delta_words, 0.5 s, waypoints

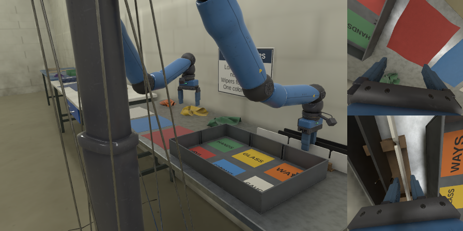R 537 448 963, 0 100 0, -84 0 -54, 30. L 69 326 1318, 0 100 0, -81 0 59, 94. Base. Camera 512, -1 29 96, 100 5 0

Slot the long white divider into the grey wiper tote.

R down 9 tipaway 0 close 30 L right 0 B500500500
